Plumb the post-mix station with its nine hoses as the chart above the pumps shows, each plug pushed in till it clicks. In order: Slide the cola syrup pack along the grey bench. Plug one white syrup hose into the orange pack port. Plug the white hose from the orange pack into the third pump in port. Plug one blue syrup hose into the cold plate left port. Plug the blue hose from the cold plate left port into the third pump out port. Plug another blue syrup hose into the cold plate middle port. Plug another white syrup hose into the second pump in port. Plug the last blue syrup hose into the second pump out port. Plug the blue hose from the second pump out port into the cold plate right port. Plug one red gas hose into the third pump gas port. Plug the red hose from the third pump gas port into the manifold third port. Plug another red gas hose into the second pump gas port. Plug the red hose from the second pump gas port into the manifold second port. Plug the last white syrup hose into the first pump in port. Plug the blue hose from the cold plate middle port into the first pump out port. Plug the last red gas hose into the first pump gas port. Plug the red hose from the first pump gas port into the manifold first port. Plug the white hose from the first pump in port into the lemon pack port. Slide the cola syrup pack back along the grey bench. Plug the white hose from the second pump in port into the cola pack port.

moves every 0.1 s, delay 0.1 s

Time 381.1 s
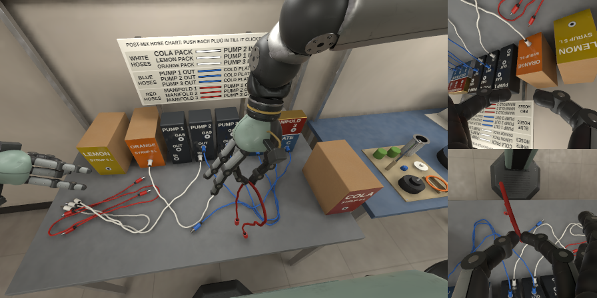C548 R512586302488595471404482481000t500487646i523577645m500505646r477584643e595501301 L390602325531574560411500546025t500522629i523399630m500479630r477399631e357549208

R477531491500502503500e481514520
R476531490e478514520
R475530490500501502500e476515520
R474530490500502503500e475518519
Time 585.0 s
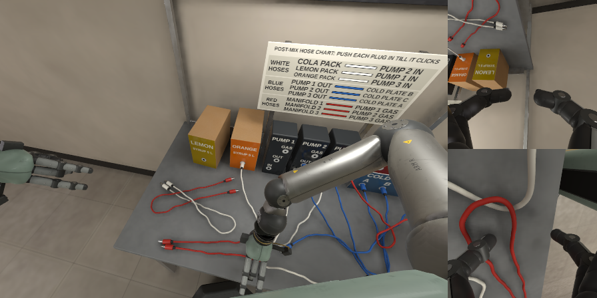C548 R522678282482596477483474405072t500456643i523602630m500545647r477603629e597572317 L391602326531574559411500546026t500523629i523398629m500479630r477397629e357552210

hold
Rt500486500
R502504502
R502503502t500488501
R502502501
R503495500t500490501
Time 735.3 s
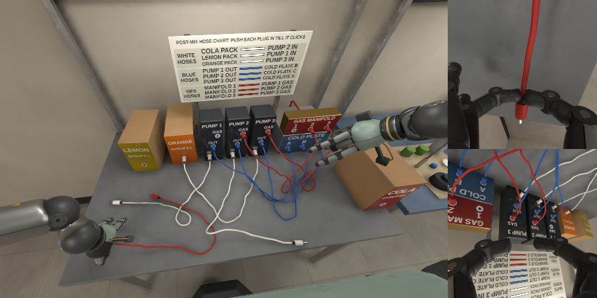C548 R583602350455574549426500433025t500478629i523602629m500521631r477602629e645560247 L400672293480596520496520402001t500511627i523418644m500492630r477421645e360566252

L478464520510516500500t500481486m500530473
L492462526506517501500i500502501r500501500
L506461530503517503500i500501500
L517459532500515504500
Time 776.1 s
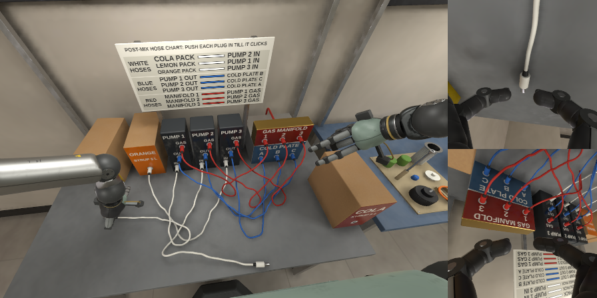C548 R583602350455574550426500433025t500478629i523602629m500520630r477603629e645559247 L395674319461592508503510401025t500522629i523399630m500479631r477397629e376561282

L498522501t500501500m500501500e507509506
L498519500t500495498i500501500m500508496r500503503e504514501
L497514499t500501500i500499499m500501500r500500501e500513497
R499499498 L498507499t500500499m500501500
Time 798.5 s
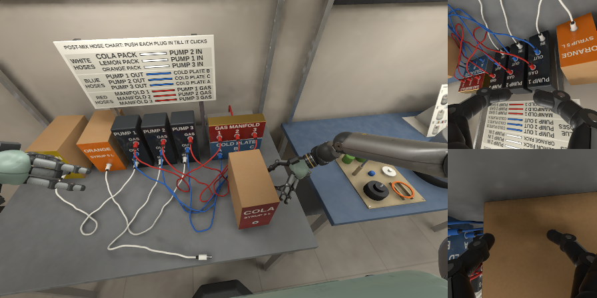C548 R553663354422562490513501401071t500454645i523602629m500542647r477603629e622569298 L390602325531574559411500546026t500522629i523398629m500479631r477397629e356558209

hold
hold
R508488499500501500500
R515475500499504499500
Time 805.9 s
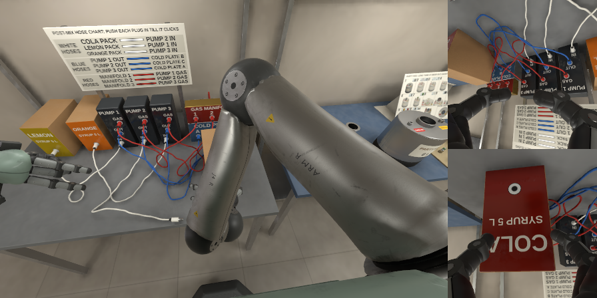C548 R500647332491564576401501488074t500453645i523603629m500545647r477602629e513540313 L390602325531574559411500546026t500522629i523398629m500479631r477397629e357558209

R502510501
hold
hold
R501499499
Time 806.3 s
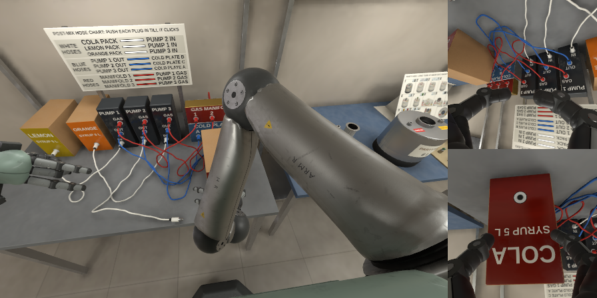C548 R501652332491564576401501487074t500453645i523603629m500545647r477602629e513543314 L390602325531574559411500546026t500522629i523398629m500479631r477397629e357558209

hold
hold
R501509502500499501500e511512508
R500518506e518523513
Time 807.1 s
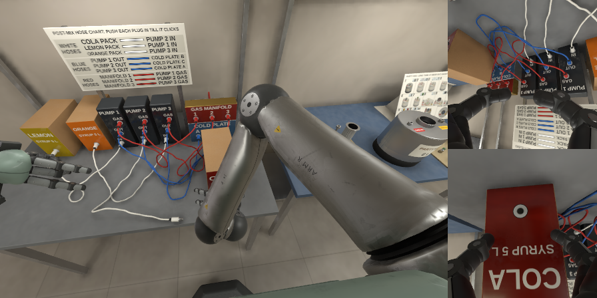C548 R501661336490564576401500487074t500453645i523603629m500545647r477602629e522554319 L390602325531574559411500546026t500522629i523398629m500479631r477397629e357558210

R500503507e517504507
hold
hold
hold
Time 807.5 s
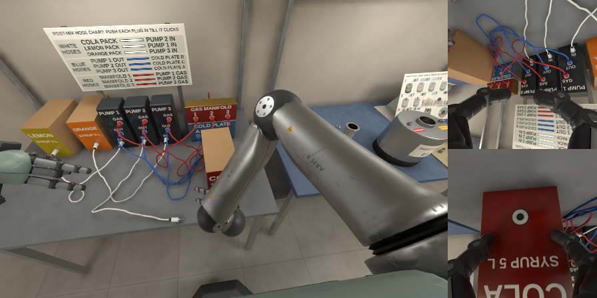C548 R500663339490564576401500487074t500453645i523603629m500545647r477602629e529558322 L390602325531574559411500546026t500522629i523398629m500479631r477397629e357558209

R500500505m500501500
R499500512e515498505
R500499517e522499508
R500499523e524500507
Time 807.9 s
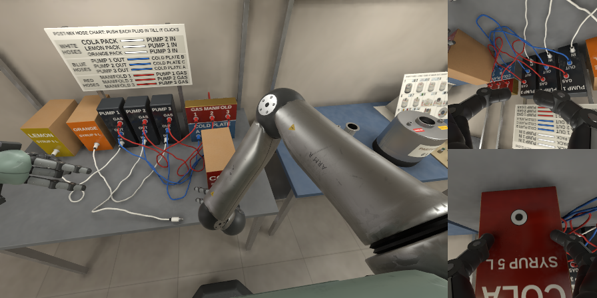C548 R500664340489565575401500485073t500453645i523603629m500544645r477602629e532557324 L390602325531574559411500546026t500522629i523398629m500479631r477397629e357558210

R499499526m500502502e519499505
R499499524m500502502e514498504
R499499516t500498500e507499502
R500499511m500502502e503500501
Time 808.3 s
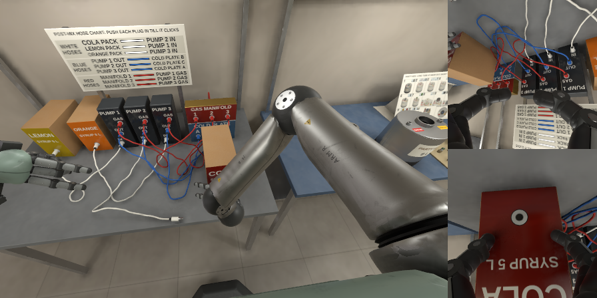C548 R499664346489565575401500486073t500454645i523603629m500545646r477602629e540557326 L390602326531574559411500546026t500522629i523398629m500479631r477397629e357558211

Rt500497501
hold
Rm500503502
R501500511
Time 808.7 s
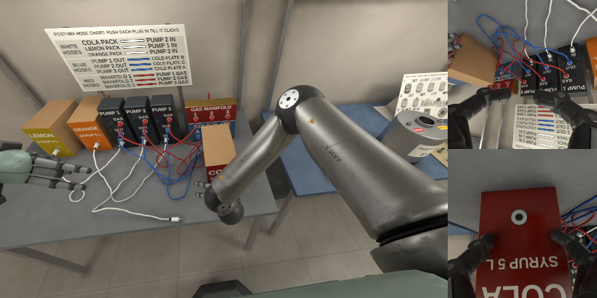C548 R499663347489565575401500485073t500454645i523603629m500544646r477602629e541557327 L390602326531574559411500546026t500522629i523398629m500479631r477397629e357558211

R501500514t500497500m500504501e508503501
R501500516e511504502
R501500518t500497500e508501503
R501500517m500504501e505500501
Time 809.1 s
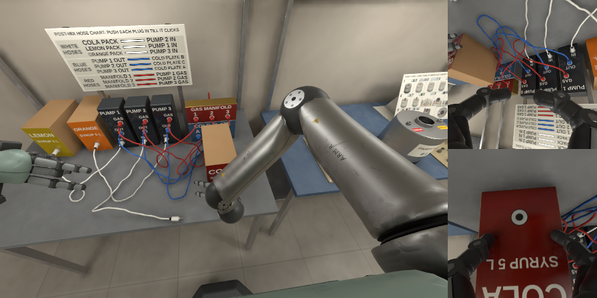C548 R499663348489565575401500485074t500454645i523603629m500545646r477602629e543558328 L390602326531574559411500546026t500522629i523398629m500479631r477397629e356558212

Rt500496500
hold
hold
hold
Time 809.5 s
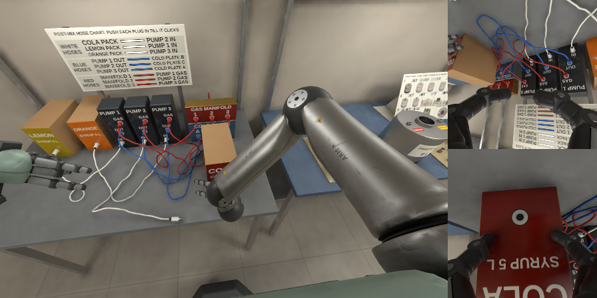C548 R499663349489565575401500485075t500453645i523603629m500546646r477602629e545558327 L390602326531574559411500546026t500522629i523398629m500479631r477397629e357558211

hold
R502498501e504510500
R503496491
R503490482t500499500m500502501e494513499
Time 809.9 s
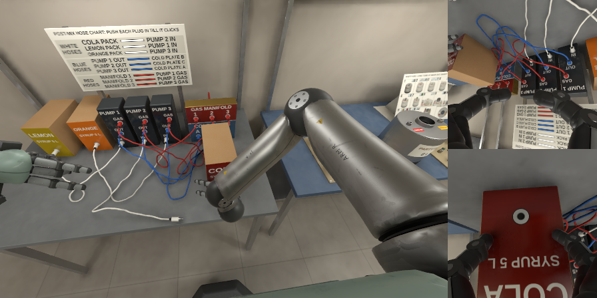C548 R500663348489564576401500486079t500451645i523603629m500548647r477602629e546559327 L390602325531574559411500546026t500522629i523398629m500479631r477397629e357558210

R503484475t500502500m500498500e472497495
R502482477m500497499e455479492
R502485483e452471489
R503492491e471482493
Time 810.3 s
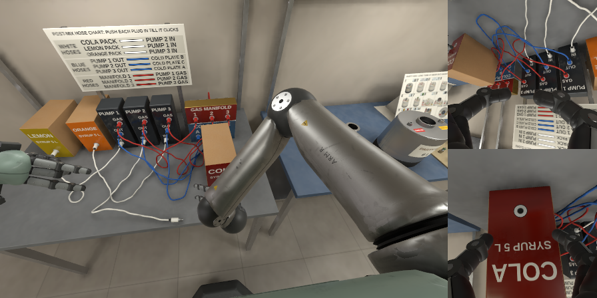C548 R500657339489564576401500486077t500452645i523603629m500546647r477602629e537558325 L390602325531574559411500546026t500522629i523398629m500479631r477397629e357558209

R503497497e490494497
hold
hold
hold
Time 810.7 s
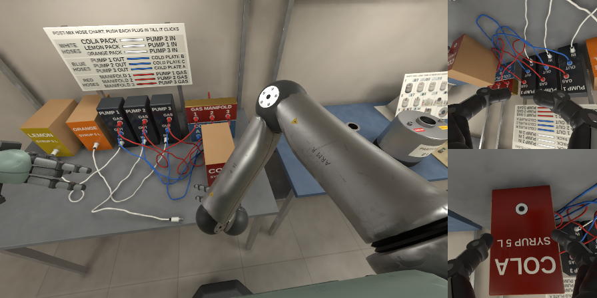C548 R501656337490564576401500487076t500452645i523603629m500546647r477602629e530553322 L390602325531574559411500546026t500522629i523398629m500479631r477397629e357558210

hold
R499499498
hold
hold
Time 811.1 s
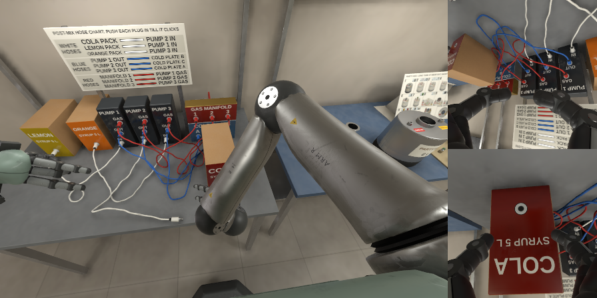C548 R501656337490564576401500487076t500452645i523603629m500546647r477602629e529553322 L390602325531574559411500546026t500522629i523398629m500479631r477397629e357558210

hold
hold
hold
R506494494499499501500 L507507498499504500500
R512491492499497501500e507488501 L513515498497509501500
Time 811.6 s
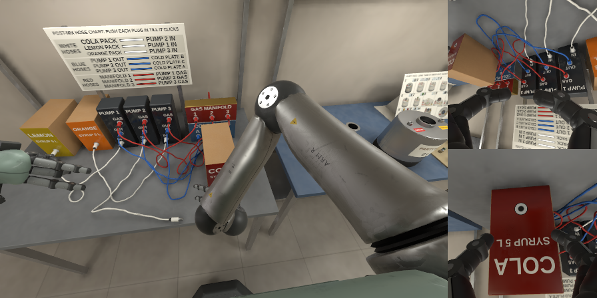C548 R501656337490564576401500487076t500452645i523603629m500546647r477602629e529553322 L390602325531574559411500546026t500522629i523398629m500479631r477397629e357558210

R516495501498495501500e521483507 L516517498497510501500e499494513
R517502513498495501500 L515516498498508501500
R517505518498495501500e551478509 L514515498498508501500
R517503518498495501500e554476506 L514514498498508501500
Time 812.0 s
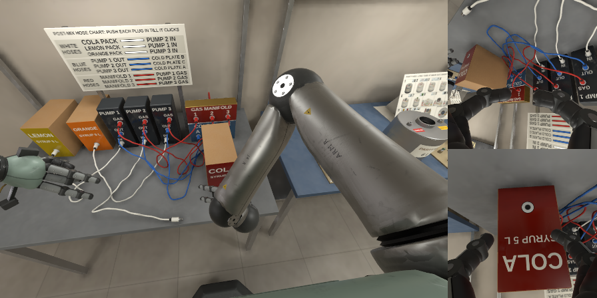C548 R506655338485566574402498481076t500452645i523603629m500546647r477602629e538547325 L396609324537577552418501557026t500522629i523398629m500479631r477397629e356556214

R516502514497495501500e566485504 L513514497498507501500
R515499509497495501500e581497498 L512512497498507501500
R516497507498495502500e587510492 L512511497498507501500
R517497507498494502500e580514485 L512510497498506501500
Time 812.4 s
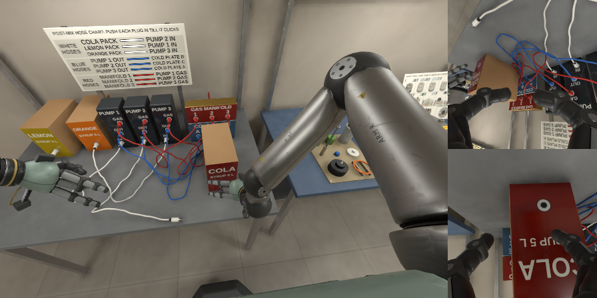C548 R513656345479568570403497475076t500452645i523603629m500546647r477602629e567543327 L401616323542579545425502566026t500522629i523398629m500479631r477397629e356554218

R517497508498494502500e563512482 L511510498498506501500
R519496509498494501500e553508480 L511513497498507501500
R530491512498492501500e563500469 L517521497497511501500
R542485514497489502500e574499453 L525529496496515502500
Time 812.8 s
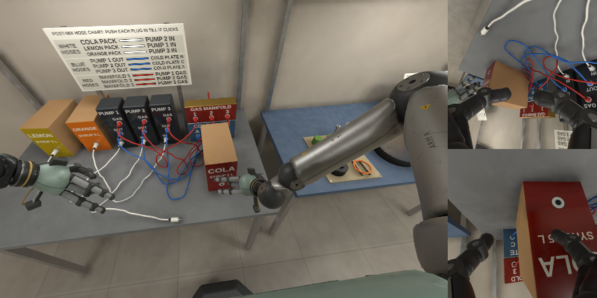C548 R519655349473569567406495468076t500452645i523603629m500546647r477602629e595548319 L405621323545581538432503573026t500522629i523398629m500479631r477397629e355553223

R549480515497488502500e577501440 L531533495496518504500
R549475514497489501500e564505438 L532532495497518504500
R546471512498490500500e552508438 L530534495496518504500
R544469508498491499500e540510442 L529535495496518504500
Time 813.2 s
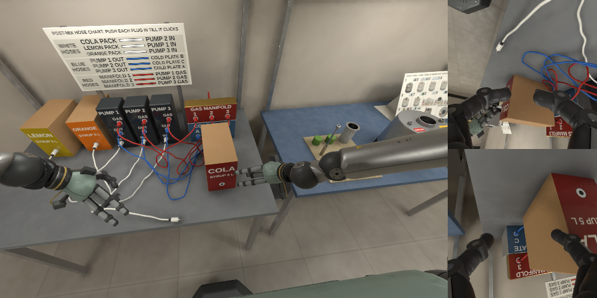C548 R538646355462571559412492453076t500452645i523603629m500546647r477602629e625548296 L417635321549585521452505588026t500522629i523398629m500479631r477397629e355550238

R541468503498493498500e530510446 L528535496497517504500
R540464500499493498500e524508451 L529535496498517505500
R540463497500494498500e516506457 L529532495498518505500
R540462495500494498500 L529530494498518505500
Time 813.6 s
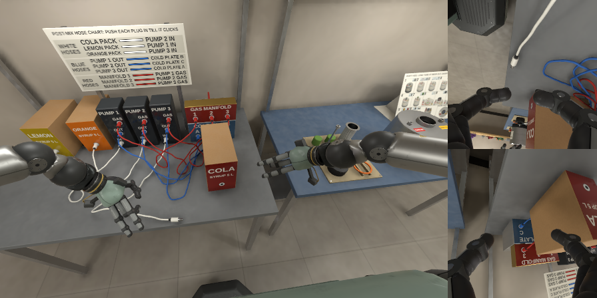C548 R556632357457573553418493443076t500452645i523603629m500546647r477602629e640552271 L429651319546589504476508597026t500522629i523398629m500479631r477397629e361550259

R537461493500495498500 L527533495498515504500
R535460491500495498500 L524536496499512504500
R532461489501496497500 L516533498500507502500
R528463488502496497500 L509524499500503501500e513512515
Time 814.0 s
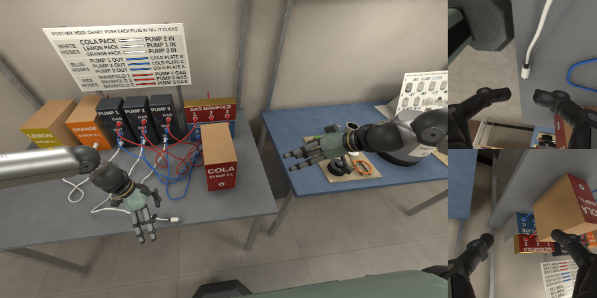C548 R572616354454574550423496436076t500452645i523603629m500546647r477602629e644555255 L441666317540591491499510599026t500522629i523398629m500479631r477397629e371555277

R520470489 L503512498e507506508
R513479491501499498500 Le503500504
R506489495
R502496498 L500500500
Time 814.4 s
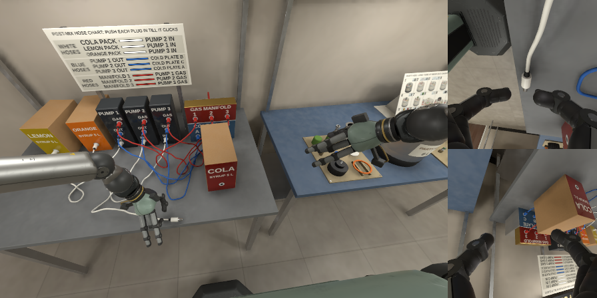C548 R582603350454574550426499433076t500452645i523603629m500546647r477602629e645558246 L443672317539592490501510599026t500522629i523398629m500479631r477397629e375558281

hold
hold
hold
L499499498
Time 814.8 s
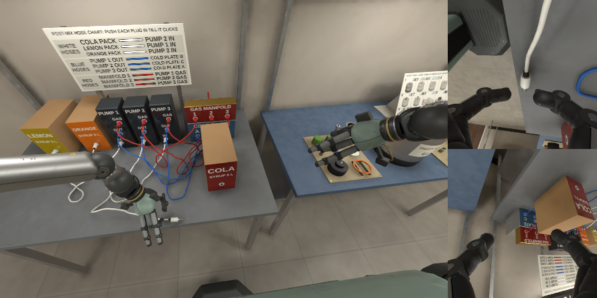C548 R583603350455574550426500433076t500452645i523603629m500546647r477602629e645558246 L444672317539592490501510599026t500522629i523398629m500479631r477397629e375558281

R498498499
R498498500 L498499498
hold
hold
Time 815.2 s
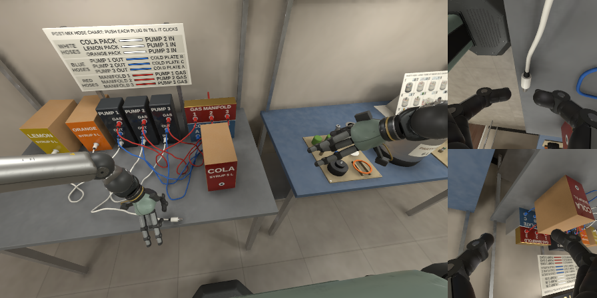C548 R583602350455574550426500433076t500452645i523603629m500546647r477602629e645558246 L443672317539592490501510599026t500522629i523398629m500479631r477397629e375558281

L500499499
hold
L501504499t500497500m500504499
L503512499500498500500t500496500m500505499
L504519499500497500500t500496500m500505500
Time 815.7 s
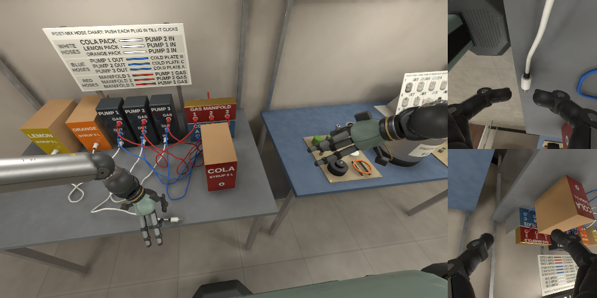C548 R583602350455574550426500433076t500452645i523603629m500546647r477602629e645558247 L444674317539592490501510599023t500521629i523398629m500481631r477397629e375559282

L505522499t500499499m500503499
L504521500501498500500t500493496i500503503m500513493r500503502
L504517499t500499500i500499500m500501500r500501500
L502510499t500497499i500501501m500506498r500501500
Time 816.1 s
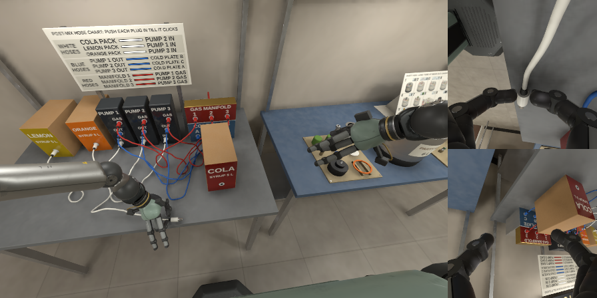C548 R583602350455574550426500433076t500452645i523603629m500546647r477602629e645558246 L446683317539592492497510599010t500517627i523398630m500489627r477399631e378565283

L500504499t500501502i500499499m500494504r500498498
hold
Li500497497r500499500
Lr500499500
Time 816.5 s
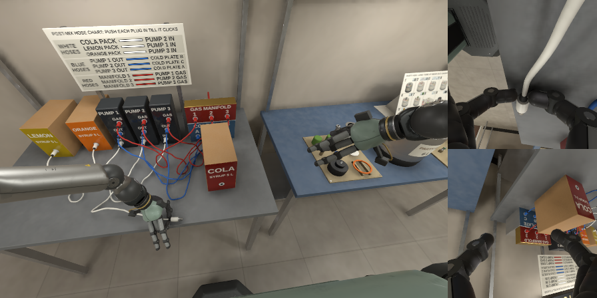C548 R583602350455574550426500433076t500452645i523603629m500546647r477602629e645558246 L446685317539592492497510599013t500516628i523400631m500486630r477398629e378566284

Lt500502501
L500500499t500497501i500497498m500504500
L501500499t500495501m500505500
L502500499m500505500
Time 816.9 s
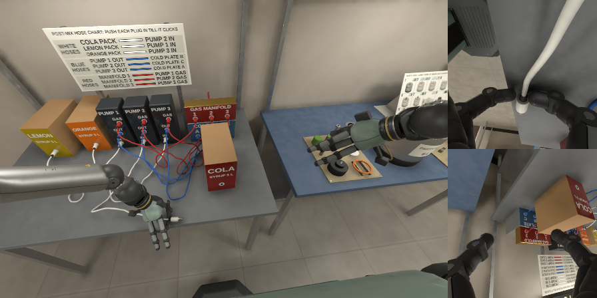C548 R583602350455574550426500433076t500452645i523603629m500546647r477602629e645558246 L446685317539592492497510599012t500515628i523399631m500486631r477397629e378566284

L503500499m500505500
Lt500502500m500501499
L501500499t500494496i500503502m500514492r500502501
L501500499t500486490i500506505m500525481r500505504
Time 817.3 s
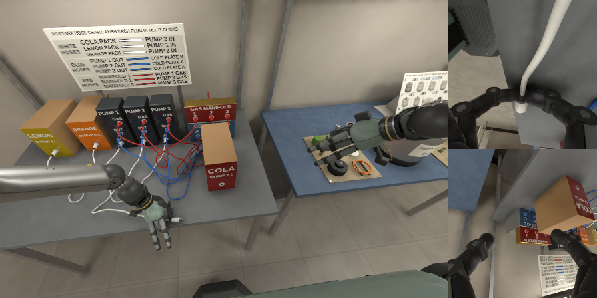C548 R583602350455574550426500433076t500452645i523603629m500546647r477602629e645558246 L447685317539592492497510599006t500512629i523398629m500489631r477397629e379567284

Lt500483488i500506505m500527478r500507506
Lt500486491i500506505m500522484r500507506
Lt500489494i500506505m500517489r500507505
Lt500491495i500507505m500515491
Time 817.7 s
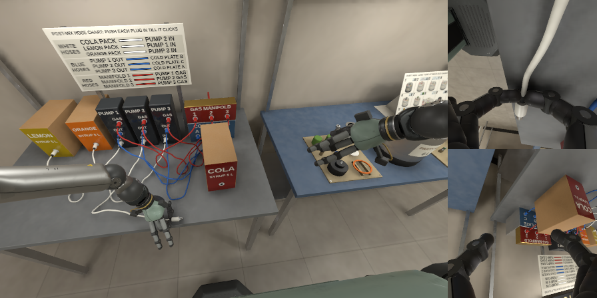C548 R583602350455574550426500433076t500452645i523603629m500546647r477602629e645558246 L447685317539592492497510599002t500511627i523404635m500492630r477407637e379567284

Li500507504
Li500507504r500503502
Li500507504r500503502
Li500507504
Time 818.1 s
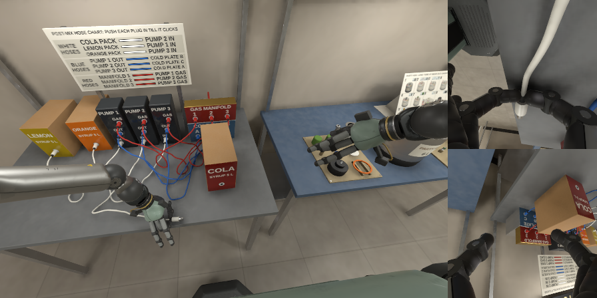C548 R583602350455574550426500433076t500452645i523603629m500546647r477602629e645558246 L447685317539592492497510599002t500511628i523413640m500492630r477412640e379567284

Li500507504
Li500506503
hold
hold
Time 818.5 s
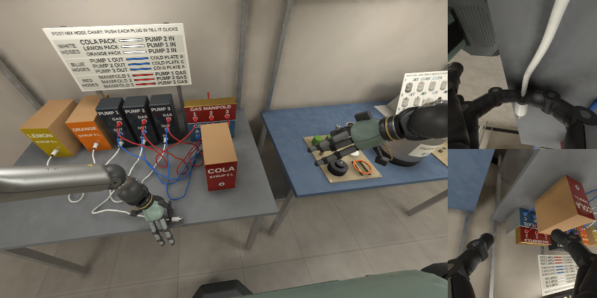C548 R583602350455574550426500433076t500452645i523603629m500546647r477602629e645558246 L447685317539592492497510599002t500511628i523420644m500492630r477413642e379567284

L501489500500499500500
L503478500500497500500
L508468501499493500500
L514464501499488501500e495483497
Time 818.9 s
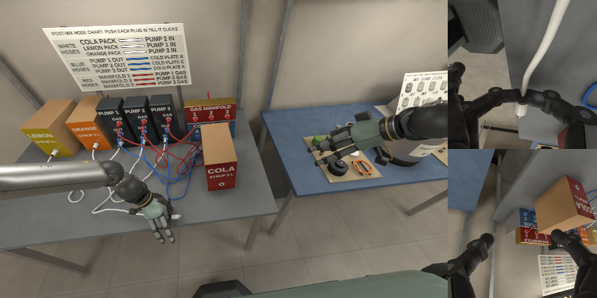C548 R583602350455574550426500433076t500452645i523603629m500546647r477602629e645558246 L448679317539592493494510599002t500511628i523421645m500492630r477414642e378564283

L518465503499484501500e498485500
L520473502498482501500t500489494i500501500m500517489r500499499
L520480502498482501500
L520485503498482501500t500487493m500520486r500500499
